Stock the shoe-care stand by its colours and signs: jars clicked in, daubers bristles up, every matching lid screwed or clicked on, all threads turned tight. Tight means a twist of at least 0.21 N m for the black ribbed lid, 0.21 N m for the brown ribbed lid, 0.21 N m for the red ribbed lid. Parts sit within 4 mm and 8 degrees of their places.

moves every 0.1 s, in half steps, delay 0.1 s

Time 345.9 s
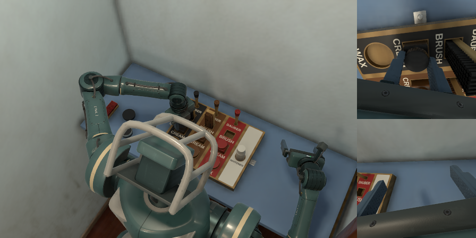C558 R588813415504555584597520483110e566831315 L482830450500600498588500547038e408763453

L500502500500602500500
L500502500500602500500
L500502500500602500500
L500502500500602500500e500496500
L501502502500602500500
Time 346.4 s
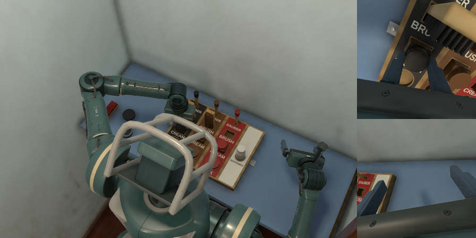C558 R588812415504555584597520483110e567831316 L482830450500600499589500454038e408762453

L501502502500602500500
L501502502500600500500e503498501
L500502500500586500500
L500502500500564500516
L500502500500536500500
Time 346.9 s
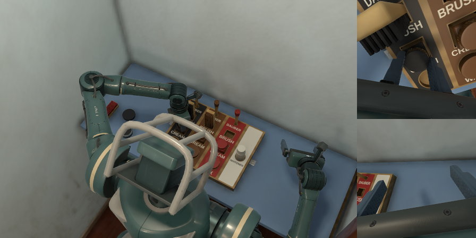C558 R588812415504555584597520483110e567831315 L482830450500600499521499402039e408762453

hold
L500500500
hold
hold
L500500500500474500500
L500500500500446500500
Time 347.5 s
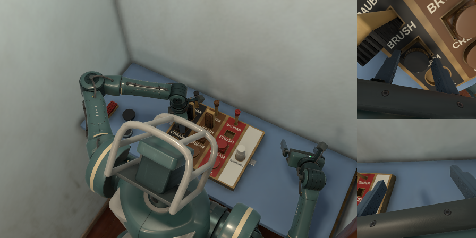C558 R588813415504555584597520483110e567831315 L482830451500600499513499401054e408762453

L500500500500422500500e500496500
L500500500500406500500
L500500500500400500500
L500500500500398500500e497500499
L500498500500396500500
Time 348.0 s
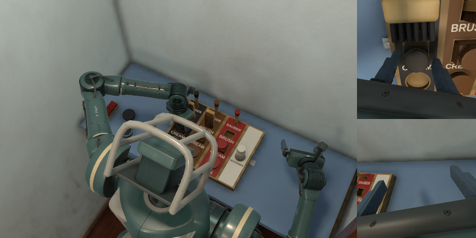C558 R588813415504555584597520483110e567831315 L482831450500600499575499434054e408763453

L500498500500398500500
L500500500500398500500e500498500
L500502500500398500500
L500500500500398500500
L500500500500398500500
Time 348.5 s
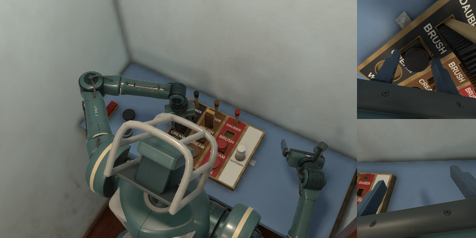C558 R588812415504555584597520483110e567831315 L482830450501600499594500535054e407763453

L500498500500398500500e504496500
L500500500498396501500
L502500499498398501500
L500500500500398500500
L500500500500398500500e500496500
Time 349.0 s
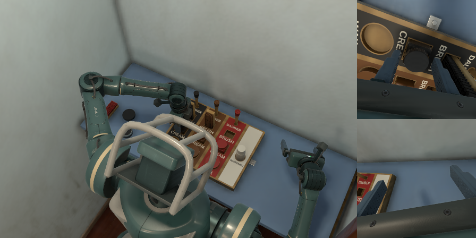C558 R588813415504555584597520483110e567831316 L482830450501600498524501597054e407763453

L500500500500398500500
L501500502500398500500
L500500500500398500500
L500500500500398500500e497496499
L500500500500398500500
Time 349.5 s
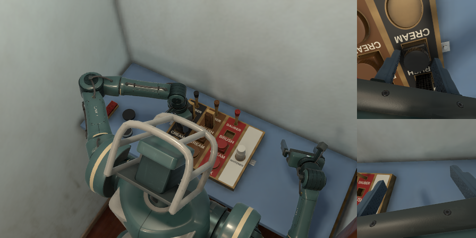C558 R588813416504555584597520483110e567831315 L482830450501600499433501574054e407763453

L500498500500398500500
L500500500500398500500
L500500500500398500500e503498501
L500500500500400500500
L500500500500416500500
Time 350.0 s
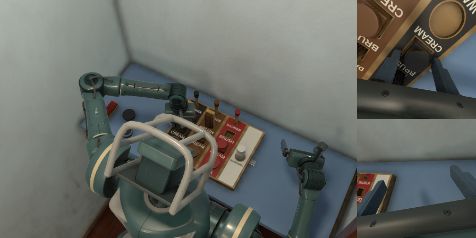C558 R588812416504555584597520483110e567831316 L482830451500600500400500496054e408763453

L500500500500434500500
L500500500500464500500
L500500500500488500500
hold
L500500500500500500473
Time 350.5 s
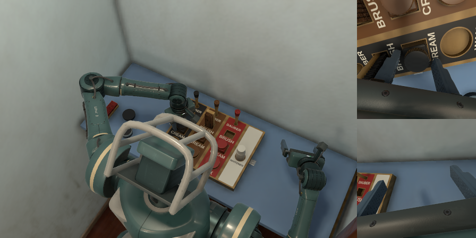C558 R588813415504555584597520483110e567831315 L482830451500600500415500448054e408764453

hold
hold
hold
hold
hold
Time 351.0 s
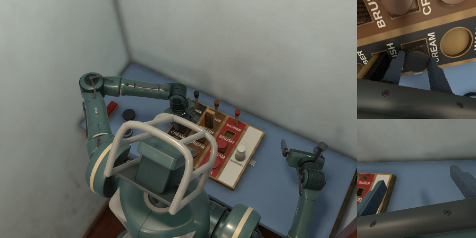C558 R588813415504555584597520483110e567831315 L482830450500600500414500448039e408764453

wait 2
L500500500500528500500e500494500
L500500500500558500500
L500500500500580500500
L500500500500596500500
L500502500500604500500e497498499
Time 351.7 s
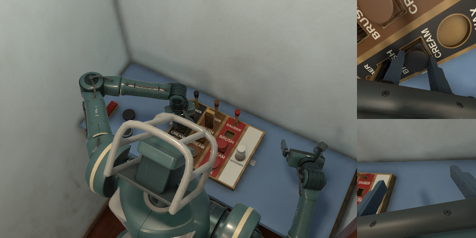C558 R588813415504555584597520483110e566831315 L482830450500600500400500493039e407763453

L500502500500604500500
L500502500500604500500
L500502500500606500500e497496499
L500502500500606500500
L500502500500606500500
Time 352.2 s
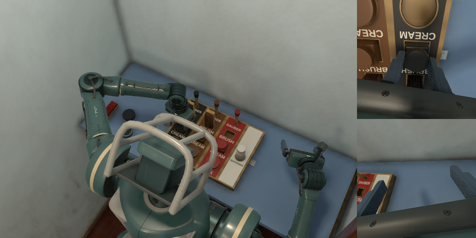C558 R588813415504555584597520483110e567831316 L482830450501600499440501580039e407763453

L500502500500604500500
L500502500500604500500e500496500
L500502500500606500500
L500502500500606500500
L500502500500606500500e503498501
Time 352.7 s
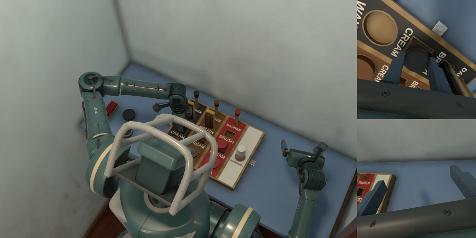C558 R588813415504555584597520483110e567831316 L482830451501600499535501594039e407763453

L500502500500604500500
L500502500500606500500
L500502500500606500500
Re500502500 L500502500500610500500e503496501
L502502496500616500500
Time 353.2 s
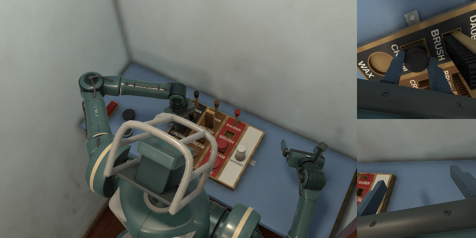C558 R588813416504555584597520483110e566831315 L482830451500600499596500527040e408762453

L501502495500618500500
L499502498500614500500
L499502498500602500500e500496500
L500502500500580500500
L500502500500552500500
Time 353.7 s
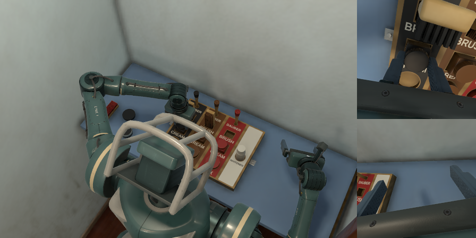C558 R588812415504555584597520483110e566830315 L482831451500600499581499441040e408762453

L498502497
hold
hold
L498502497500510500515
hold
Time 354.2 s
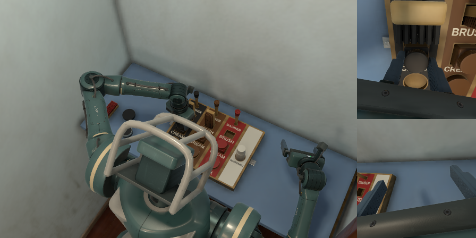C558 R588813415504555584597520483110e566831315 L483831451500600499573499432039e408762453

hold
hold
hold
hold
L498482501
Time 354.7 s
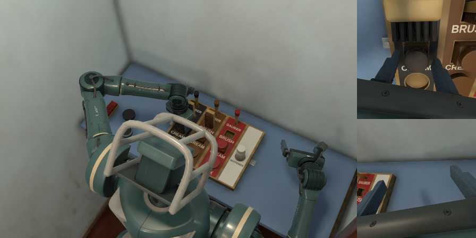C558 R588813415504555584597520483110e566831315 L482831450500600499570499429054e408762453

L491464501
L467466499500496500500
L437478501500492500517
L412490502498488501500
L398500501498486501500
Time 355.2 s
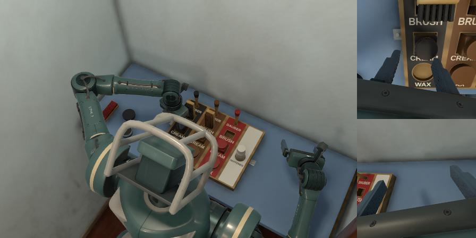C558 R588813416504555584597520483110e566831315 L472824451500600499573499432064e394761448

L395508501500488500500
L395512501500488500500
L395512501501486502500
L395514501501486502500
L398518501498488501500
